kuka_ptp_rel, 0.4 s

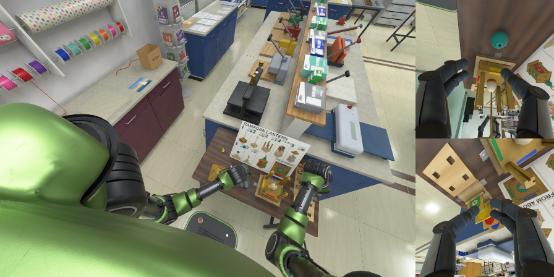R joints 9 6 100 -40 -102 -74, 516 -366 196, 27 -7 -96, 49 87 7, 17, tips 0 -18 145, 12 17 146, -12 16 147. L joints -38 -6 101 -16 -53 -121, 427 -75 141, 3 -41 -91, 99 12 -2, 55, tips 0 37 145, 12 -36 147, -12 -36 146. Torso joints 791. Base. Camera 97 29 984, 50 24 -83, 43 -90 0

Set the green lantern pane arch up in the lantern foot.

R: PTP_REL {A1 0.22, A2 5.47, A3 -9.24, A4 -0.79, A5 -4.75, A6 16.49}
R: GRIP(17.2)
L: GRIP(55.4)
